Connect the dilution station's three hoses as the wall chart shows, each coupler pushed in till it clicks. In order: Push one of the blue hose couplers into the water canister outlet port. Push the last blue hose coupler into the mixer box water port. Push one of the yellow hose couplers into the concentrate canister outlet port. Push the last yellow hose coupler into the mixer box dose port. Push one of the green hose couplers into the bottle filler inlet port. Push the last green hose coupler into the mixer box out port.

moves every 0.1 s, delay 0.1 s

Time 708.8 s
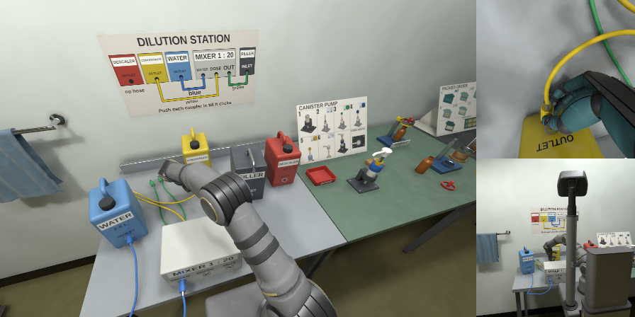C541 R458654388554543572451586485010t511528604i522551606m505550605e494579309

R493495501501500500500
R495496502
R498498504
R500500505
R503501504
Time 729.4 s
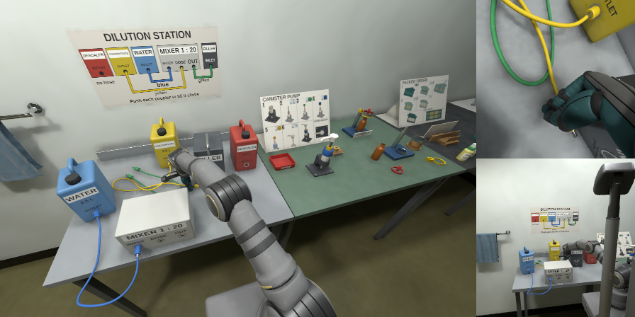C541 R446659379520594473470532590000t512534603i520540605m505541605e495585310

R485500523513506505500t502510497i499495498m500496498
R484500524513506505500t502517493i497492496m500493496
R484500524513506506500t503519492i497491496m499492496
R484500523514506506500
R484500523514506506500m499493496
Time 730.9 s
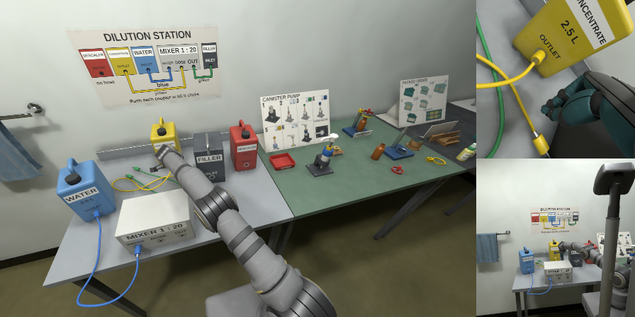C541 R437647397515599507483496598000t513540603i520538604m504539604e488593309

R512493501506501485500
R510495501505501488500
R507496501503500492500
hold
Rt500499500i501501501
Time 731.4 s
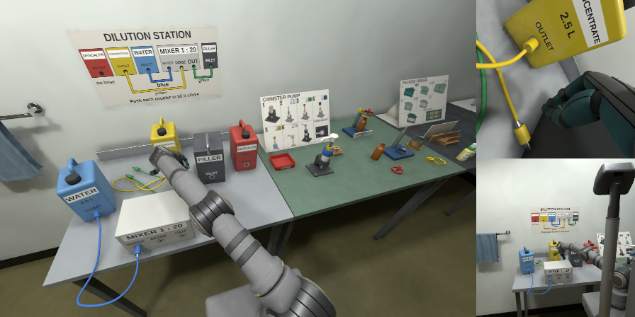C541 R441645398531594513483492598000t512538602i521540605m504541604e485595307

Rm500501501
hold
hold
R502500498500502501500t499498500m499501500
R503500496500503501500t499493501i501504501m500506501
R504500495500504501500t499484502i502513502m499515502
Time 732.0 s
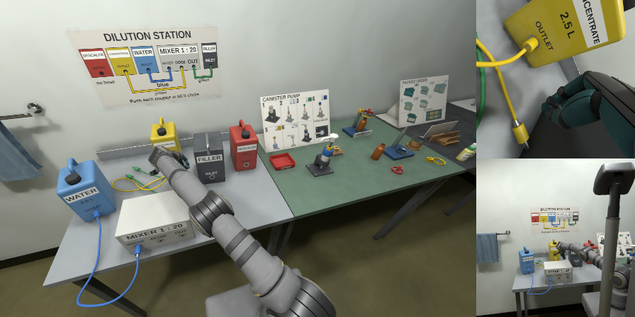C541 R441645398532594513483492598000t513538602i522542605m504541605e485595307

R505500495500505501500t499479501i501519501m500519501
R505500495499505502500t500483501m501516500
R504500494499505502500t500491500i499510499
R504499494499505502500i498504499m501503500
R504500494500504501500
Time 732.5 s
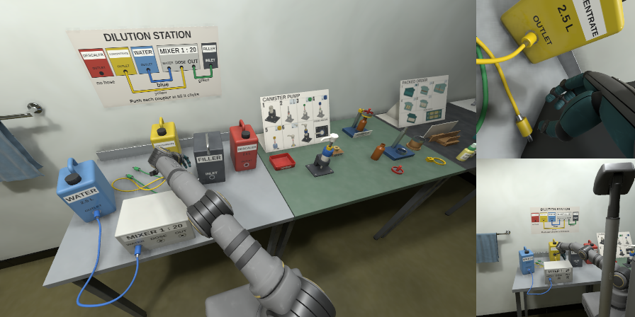C541 R443645396531594511489492599031t512517604i523560606m504561606e484593305

R503500496500503501500
Rt501500501i499500500
R502499499t501501501
hold
Rm501500499
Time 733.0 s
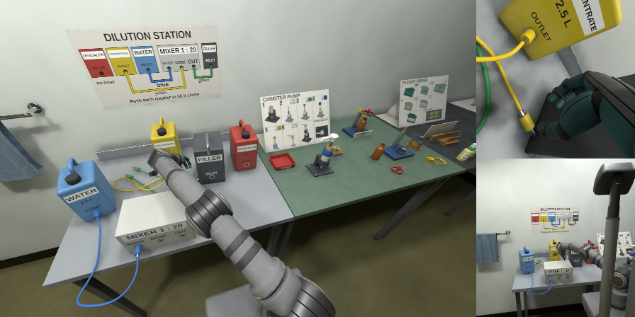C541 R443645394530595510493492599033t512517604i521562606m505562606e484591304

hold
R501501500
R503509501
R506519501
R508527501
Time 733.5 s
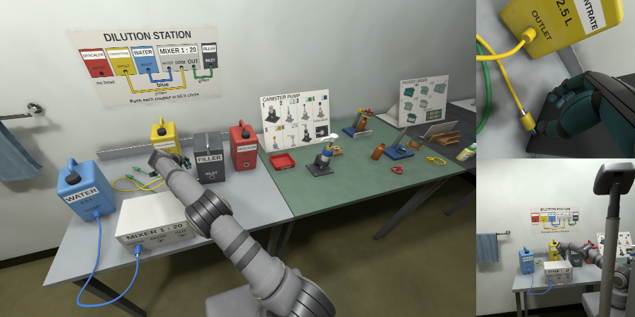C541 R444647394530595510493492599032t513517605i520561606m506562605e484591304

R509529501
R508527501
R507523501499500500500
R505518500
R504514500
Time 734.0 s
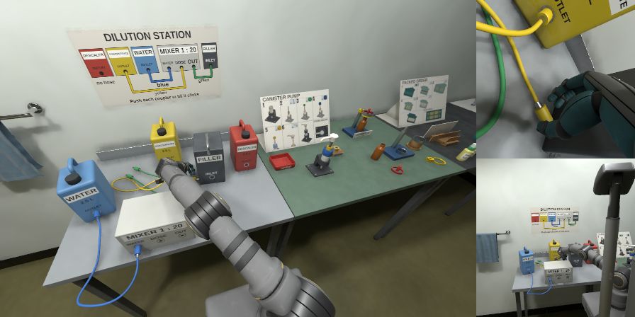C541 R447657394530595509493492599032t513518605i520561606m506562605e484592304

R503508500
R502504500
hold
hold
R501501500t500503500i500496499m500498500
R500500500t500505500i500494499m500496500
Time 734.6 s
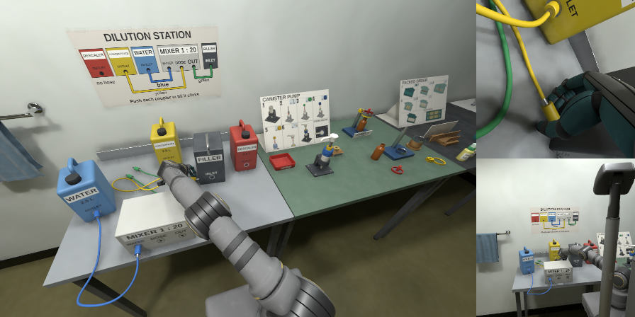C541 R447660394530595509493493600031t513518604i520561606m506562605e483593305

Ri500494500m500496500
Rt500505500m500496500
Rt501505500i500496500m500496500
Ri500494500m500496500
Rt500504500m500496500
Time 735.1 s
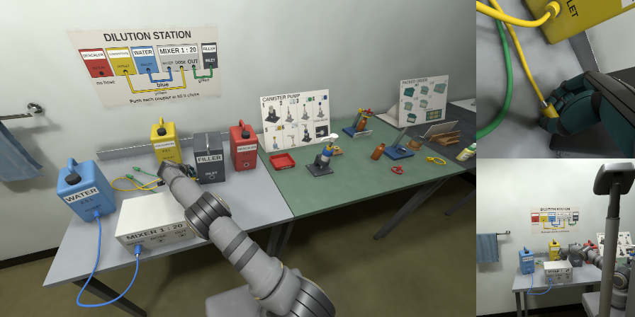C541 R447660394530595509493493600018t512524605i520554605m506556605e483593304

Rt500499500i499500500m500496500
R501500500m500496500
Rm500495500
Rt501505499i500497499m500499500
R501499500t501514496i500493498m499497498
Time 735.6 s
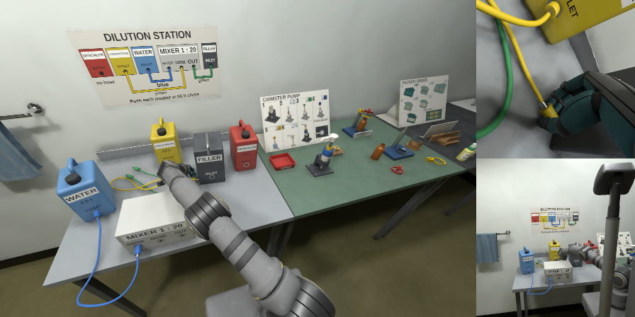C541 R447660394530595509493493600016t512523605i520554606m506551606e483593304

R500496500t502521493i499489497m499494496
R499491501t502518494i499491497m499493496
R497486501t502514496i499493498m500494497
R497483500
R497486500
